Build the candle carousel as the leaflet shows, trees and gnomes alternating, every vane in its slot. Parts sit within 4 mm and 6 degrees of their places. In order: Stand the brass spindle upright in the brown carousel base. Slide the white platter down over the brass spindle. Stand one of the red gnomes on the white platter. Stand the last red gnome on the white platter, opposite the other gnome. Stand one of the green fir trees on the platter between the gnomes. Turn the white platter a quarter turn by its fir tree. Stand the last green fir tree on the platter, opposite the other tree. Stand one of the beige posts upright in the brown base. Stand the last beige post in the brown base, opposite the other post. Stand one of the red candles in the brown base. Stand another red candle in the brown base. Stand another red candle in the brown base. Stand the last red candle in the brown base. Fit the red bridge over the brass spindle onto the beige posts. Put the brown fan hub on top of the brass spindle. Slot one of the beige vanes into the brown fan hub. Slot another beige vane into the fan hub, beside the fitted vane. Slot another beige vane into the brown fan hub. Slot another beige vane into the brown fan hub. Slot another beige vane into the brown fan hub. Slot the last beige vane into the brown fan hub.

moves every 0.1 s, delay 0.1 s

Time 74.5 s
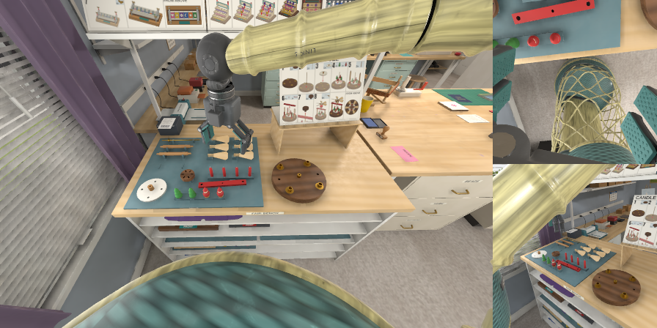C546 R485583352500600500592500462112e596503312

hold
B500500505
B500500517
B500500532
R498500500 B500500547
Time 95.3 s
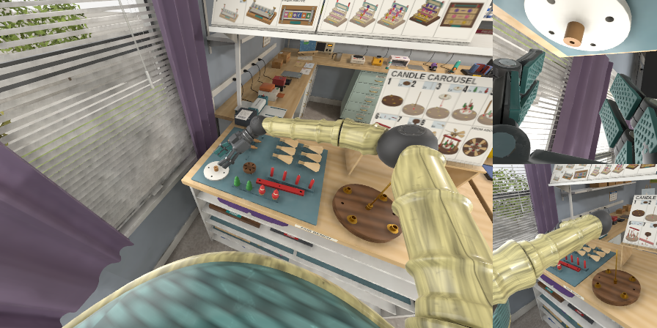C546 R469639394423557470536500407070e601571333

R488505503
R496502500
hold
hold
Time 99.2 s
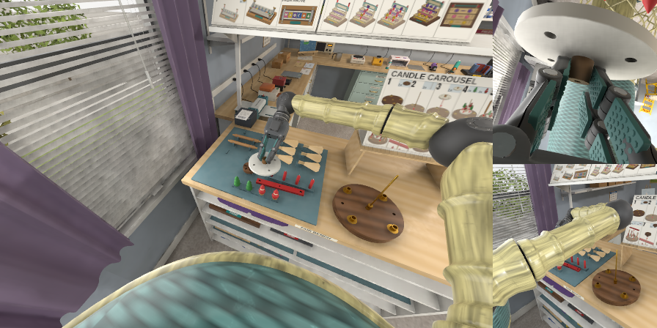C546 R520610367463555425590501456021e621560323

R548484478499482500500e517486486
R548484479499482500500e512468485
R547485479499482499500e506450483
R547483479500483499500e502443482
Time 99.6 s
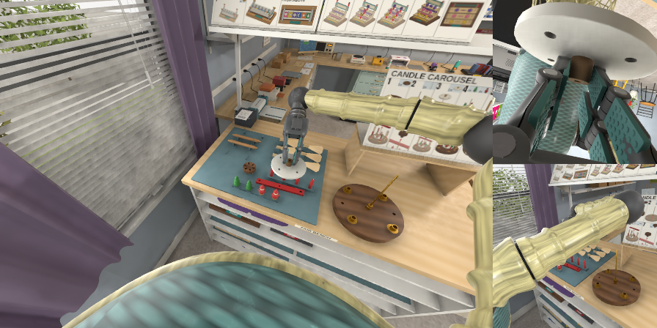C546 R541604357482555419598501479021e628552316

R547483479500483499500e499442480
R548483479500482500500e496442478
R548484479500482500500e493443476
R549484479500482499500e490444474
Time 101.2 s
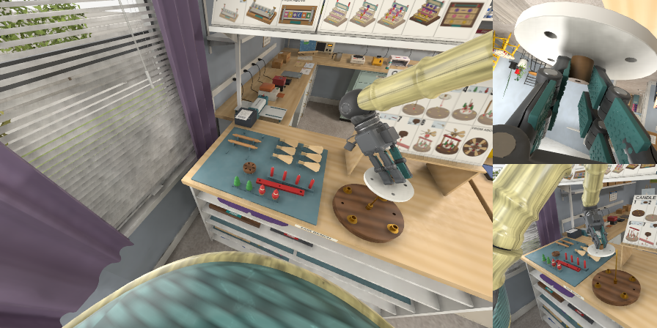C546 R605592328542555428587500550021e613483283

R502500501
R509500506e492497503
R516501511e482493507
R521501515e475492509
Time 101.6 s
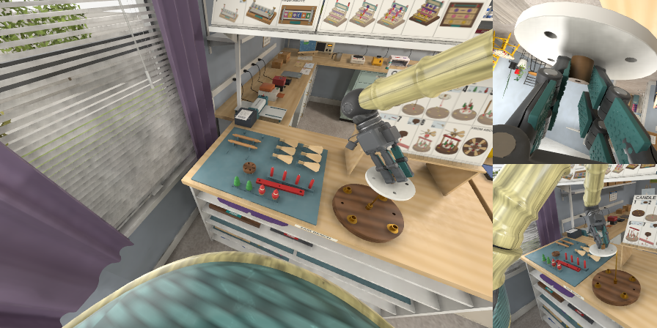C546 R607592330541555428587500550021e611483284

R523501516e482497509
R525501516
R525501515
R518503511
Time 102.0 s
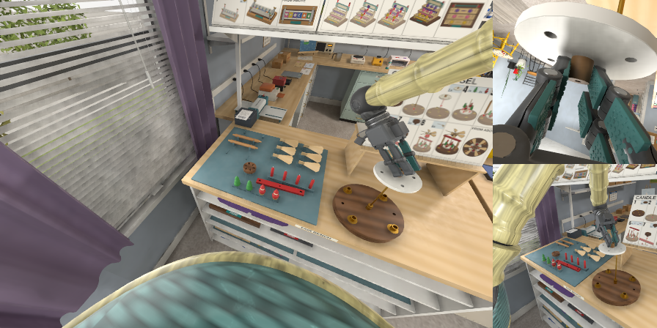C546 R618593337541555428587500550021e606482288

R509504507
R503502503
hold
hold
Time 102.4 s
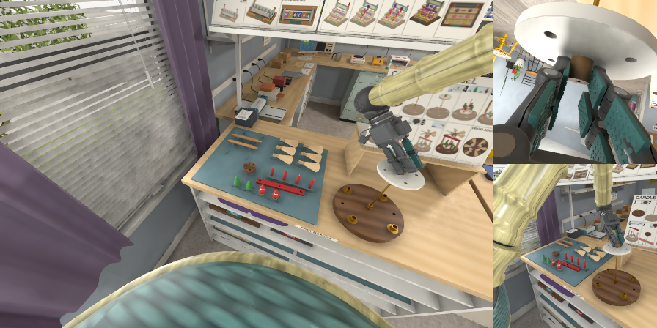C546 R622594339542555428587500550021e607485290

hold
R499500500
R499502500
R499504500
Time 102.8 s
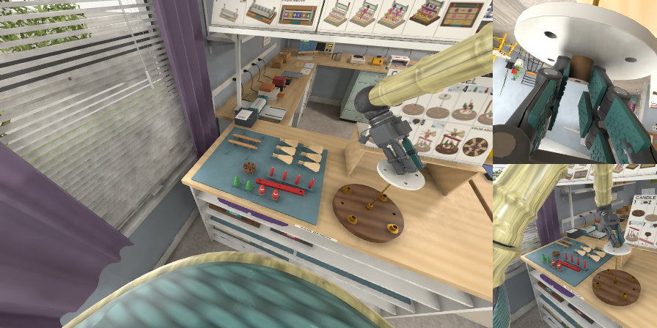C546 R622594339542555428587500550021e607485289

R499504500
R499504500
R499504500
R500504500
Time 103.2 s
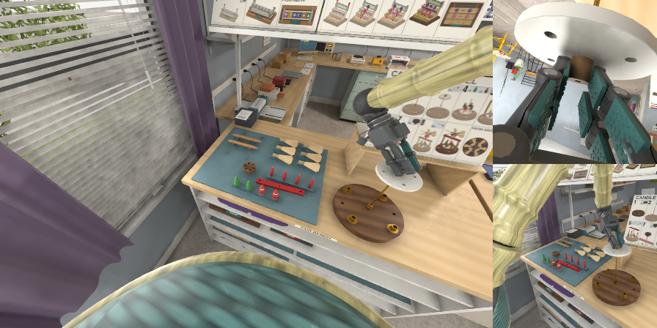C546 R622596339542555428587500550021e607485291

R500503500
R499501500501500501500
R499500500
R500499500500500500500
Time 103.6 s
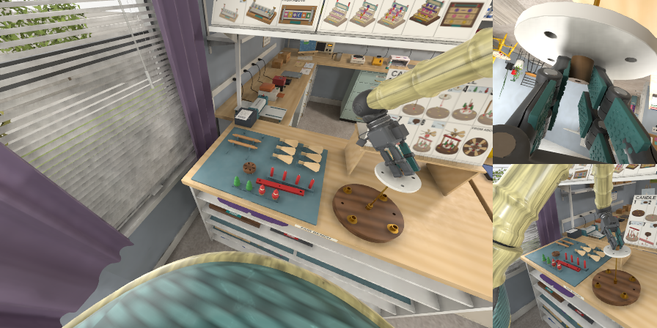C546 R622597339541556428587500550021e607486291

R500501500
R499509500
R499518500e504510508
R500524500e506514511
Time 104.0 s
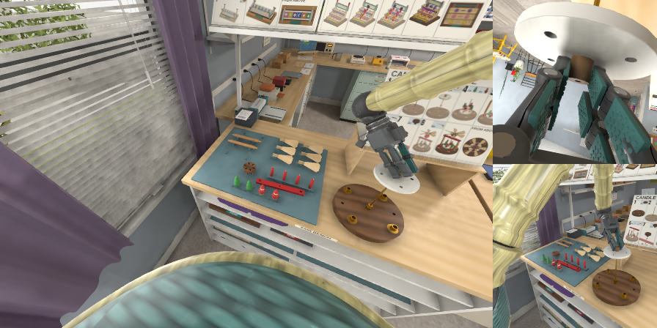C546 R622600339541556428587500550021e607487292

R500528500e505515512
R500534499e504518515
R500539498e504521517
R500541499e505523518
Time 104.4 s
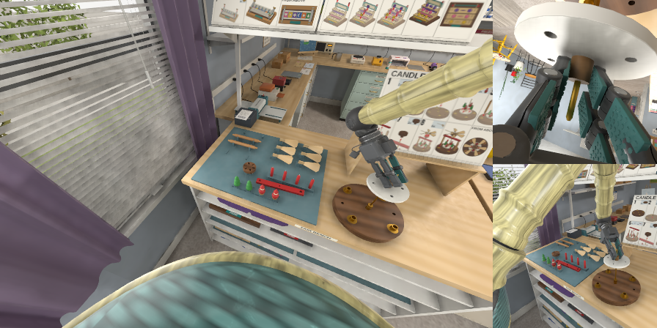C546 R622614339541555428587500550021e609494297

R501541499e505524517
R500538499e504523516
R500534499e503521514
R500524499e502515510
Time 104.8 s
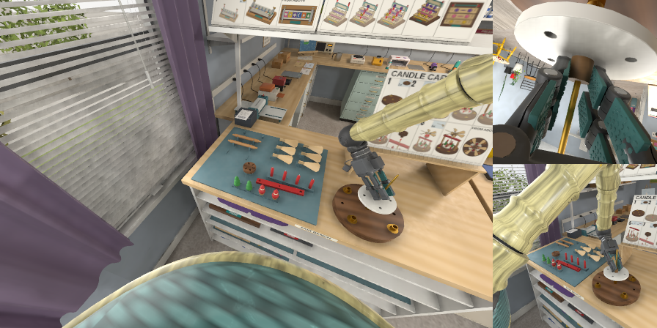C546 R622631338541555428587501550021e611504305

R499515499e502509505
R499509500
R499508500
R500506500
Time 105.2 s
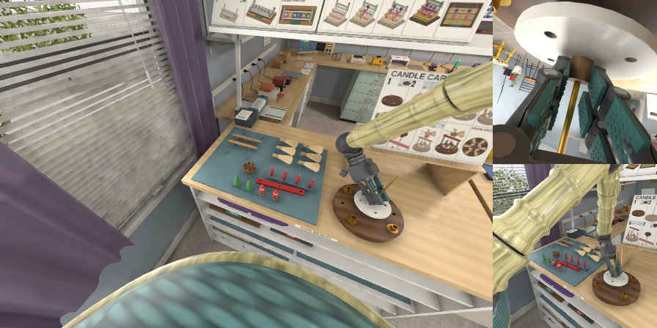C546 R622638338541556428587500550021e612509309

R500505500
hold
hold
hold
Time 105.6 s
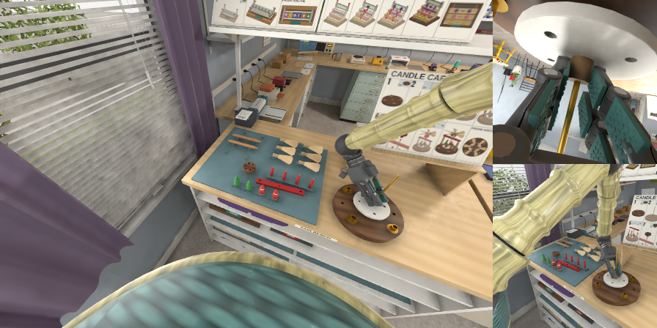C546 R622639338541556428587500550021e612511310

R500500500
hold
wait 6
R500500500500500500519
hold
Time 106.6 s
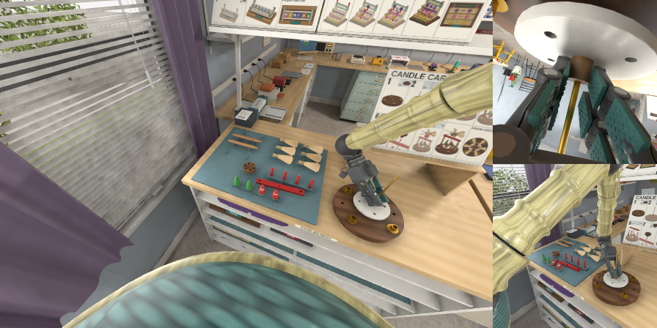C546 R622639338541556428587500550021e612511310

hold
hold
R498498502
R492495512
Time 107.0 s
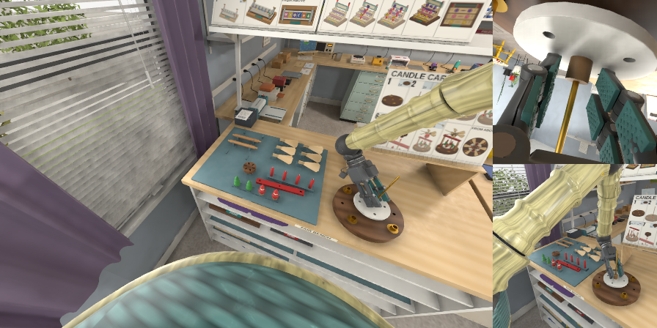C546 R622639338541556428587501550040e612511310

R487491521
R485486525
R487485521
R491489513
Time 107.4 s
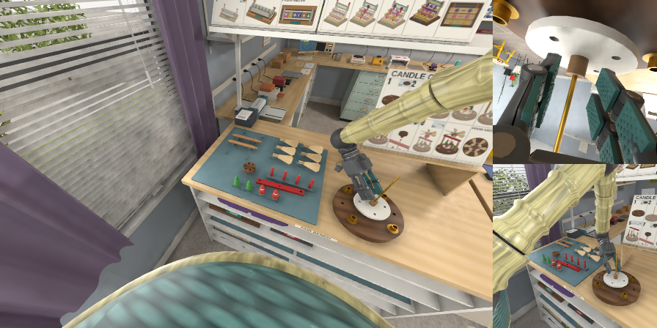C546 R618636345541556428587501550040e607511312

R491493505501502500500e499499500
R480493503502507501500e501498498
R466492503503512502515e497496499
R454492505504515502500e494496501
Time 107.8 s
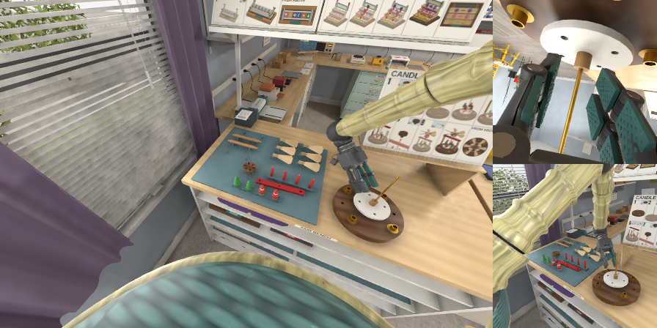C546 R612632349538557427589500546040e605510312

R447494506505518502500e493497502
R445497506506519502500e492498502
R445498506506519501500e492498502
R444498506505519501500e492497502
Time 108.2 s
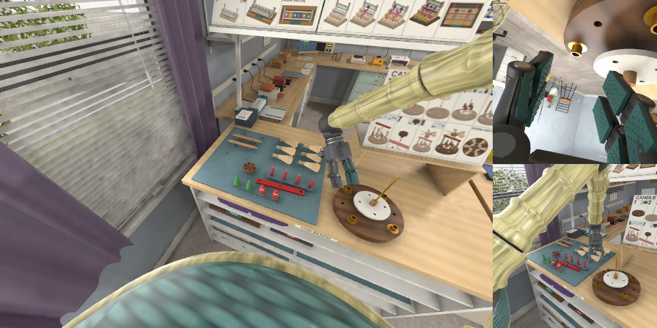C546 R591629352518563425597500523055e602508313

R444499507505519501500e492496502
R444501507506519501500e491496501
R444502507506520500500e490495501
R444502506506520500500e489495501
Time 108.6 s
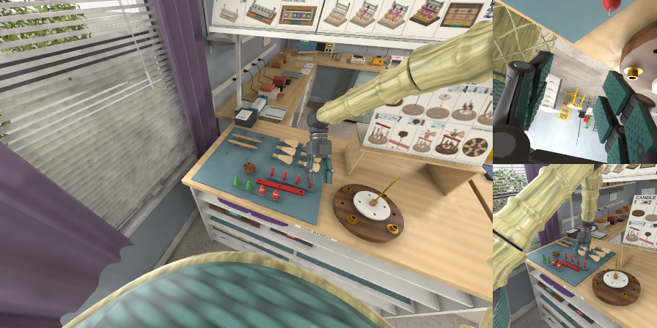C546 R567629355497569428600500496055e597506314

R446504507506519500500e488494501
R449508506506518499500e487496502
R455510506505516499500e488499504
R466510504503510500500
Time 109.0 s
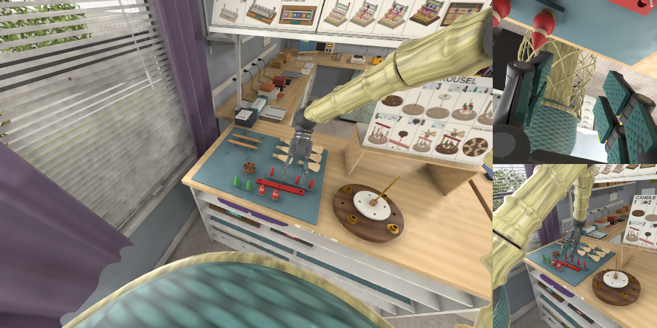C546 R544631358480575437595500469055e591504315

R477509502
R488506501501502500500
hold
hold
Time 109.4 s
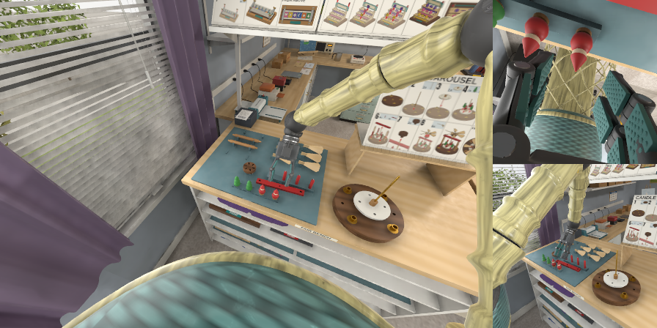C546 R533634359475577441592500461055e587505317

hold
R498510496500500501489
R497520492
R496525490
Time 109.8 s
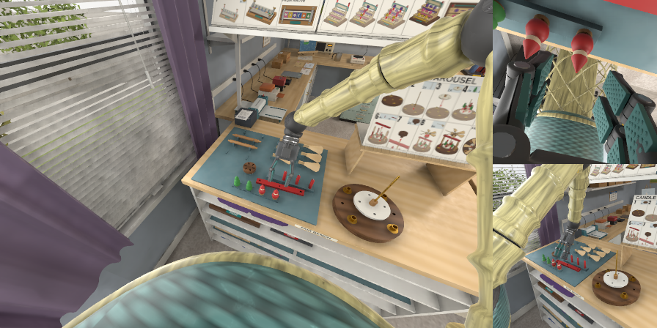C546 R533636359474577442592501460055e587506318

R496526490
R497523491
R498518495
R499513497
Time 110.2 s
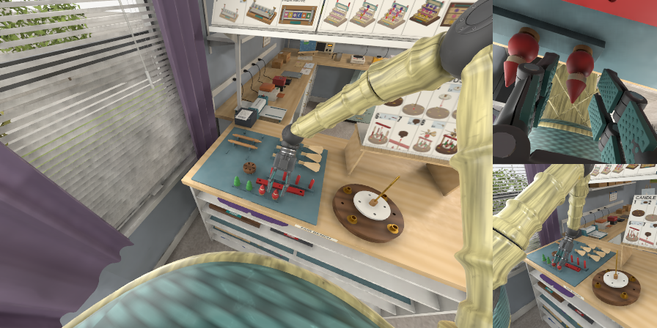C546 R531647355474577442592501460044e586511321

R499508499
R500503500
hold
R500500499500500499471
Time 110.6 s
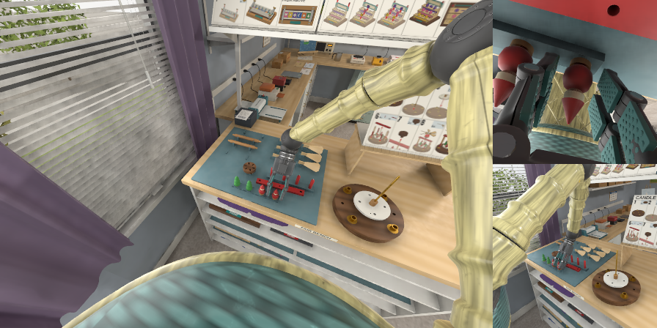C546 R531651354474577442592501460044e586513323

hold
R499499500
hold
hold
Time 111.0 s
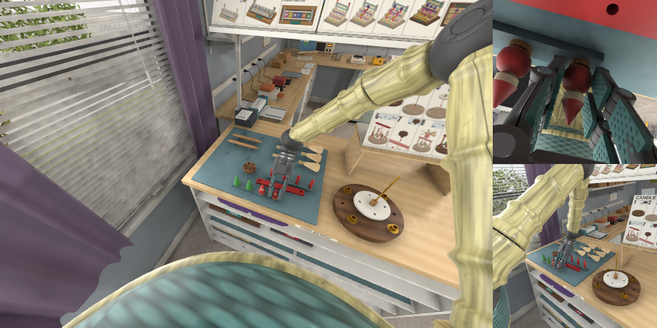C546 R531651354475577442592500460028e585513323

R500500500
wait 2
R500489500
R500480500e505488491
R500481499
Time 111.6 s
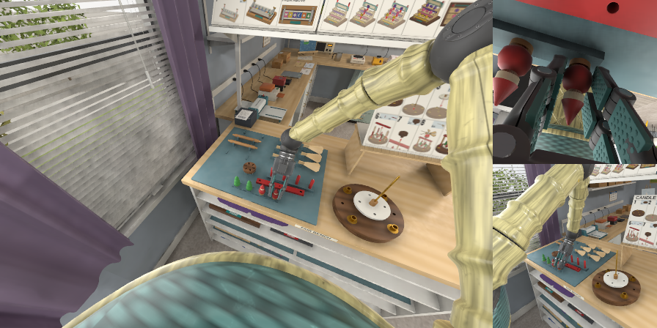C546 R531649354475577442592500460028e585512322

R502488495
R509490485500503501500
R516489473500507501500
R523487462500510500500
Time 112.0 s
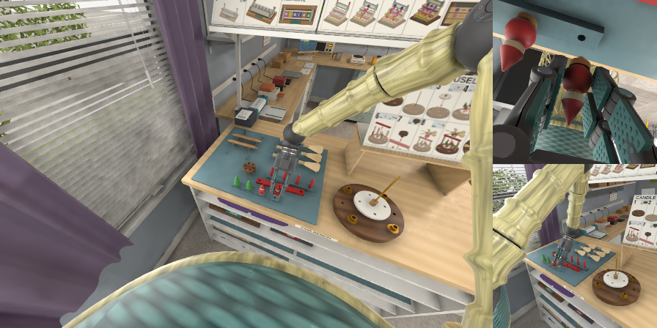C546 R532642351474577442591500459028e589506317

R527488456500511500500
R528490454500511500500
R528492453499511500500
R528492453499511500500e534482463
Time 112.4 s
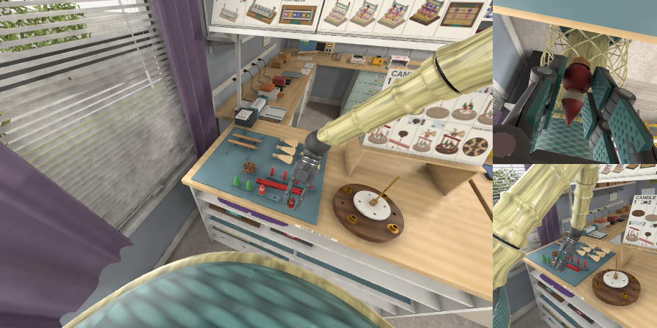C546 R543638333464578448583501445028e602496304

R529492453499511500500e534483460
R530493453499511500500e532484458
R530493455499511499500e530485456
R532492461500510499500e527486455
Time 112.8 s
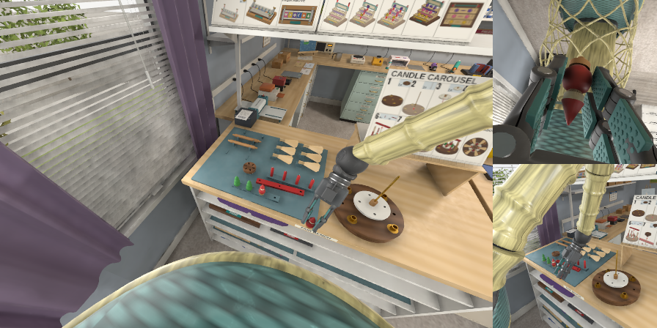C546 R556635312455577455572501431028e617488286

R535492466500509500500
R536493473499509500500
R537493481499508499500
R542493490499508499500
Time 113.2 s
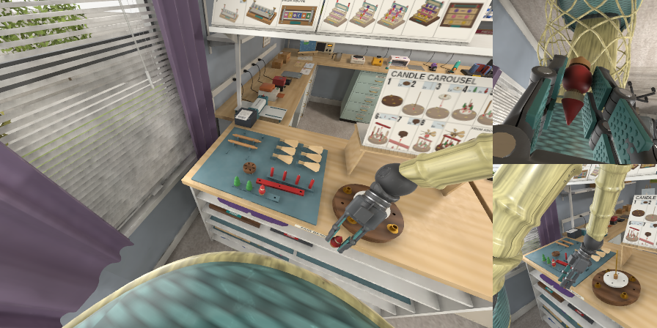C546 R570632297448577462561502421028e629484266

R545492498499509499500
R548492507499510499500e516501470
R550492516500510499500e515504476
R549493524500510500500
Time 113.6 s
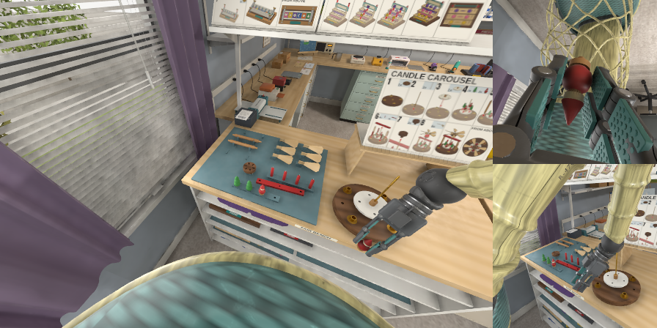C546 R589628295444577470549501413028e636482251

R547493530499511500500
R546494533499511499500
R545494534500511499500
R545494534501511499500e511512500
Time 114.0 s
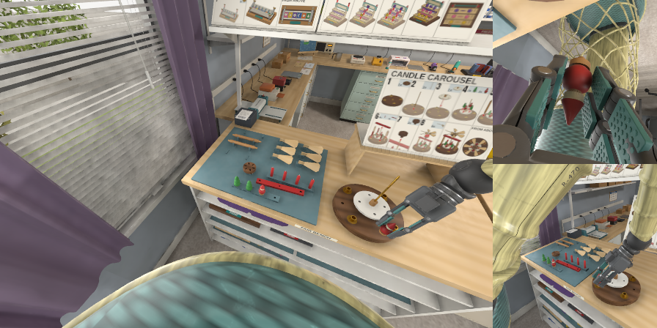C546 R609625307439576478534500406028e641485247

R545495534501512500500
R544498536500512500500
R541501537500511499500
R532506534500510499500
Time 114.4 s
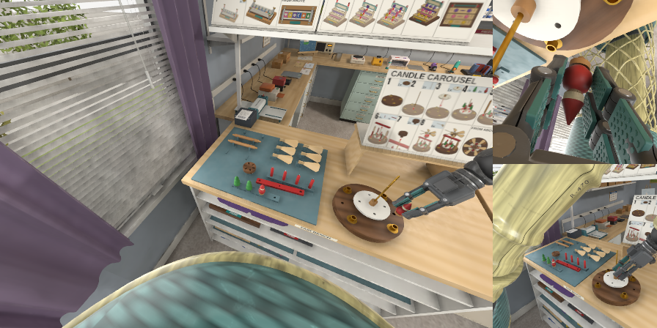C546 R629623322436576489517501402028e646491249

R521511529500509499500
R505517521501508500500
R491522513501507500500
R484521505
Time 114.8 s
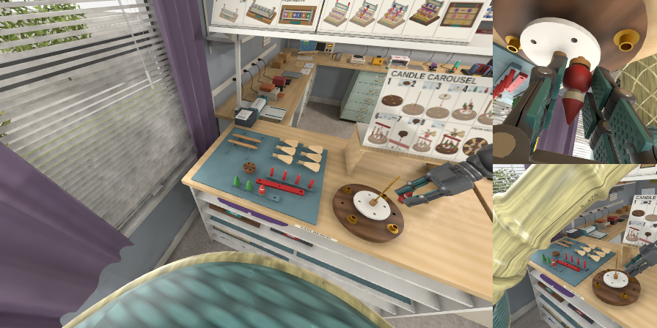C546 R639628334436576497504500400028e648498255

R483515501500502499500e502505504
R489508500
hold
hold
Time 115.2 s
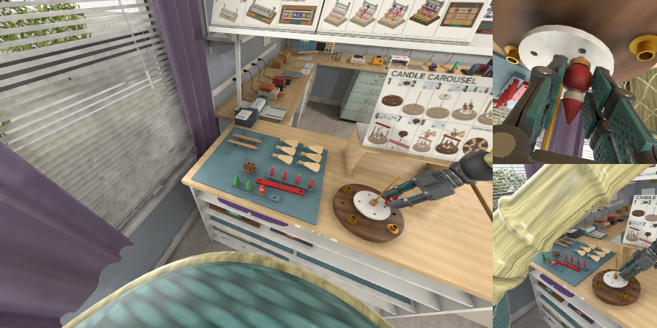C546 R633635335436577500500500400028e650501258

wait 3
R499499500
R499499501
hold
hold
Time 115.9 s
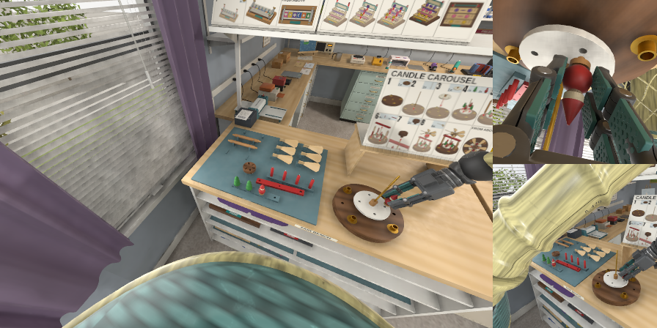C546 R633635335436577500500500400028e649500258

hold
R499501500
R500503500
R500504500
R500504500
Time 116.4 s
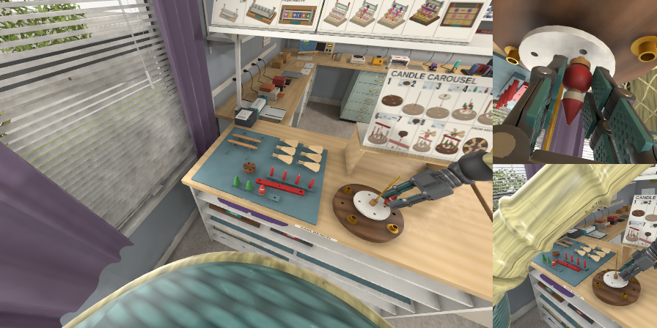C546 R633635335436577500500500400028e650501258

R499505500
R499505500
R499505500
R499504499
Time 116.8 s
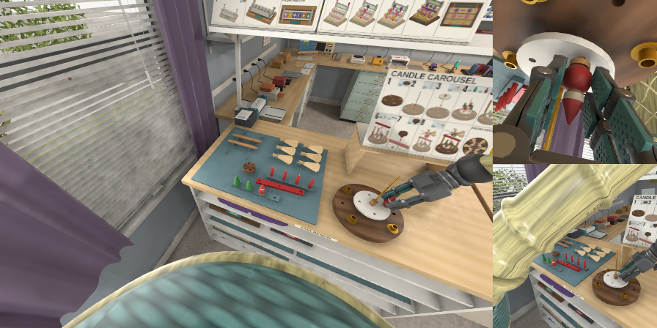C546 R633638335436577500500500400028e650502259

R499503499
hold
hold
hold
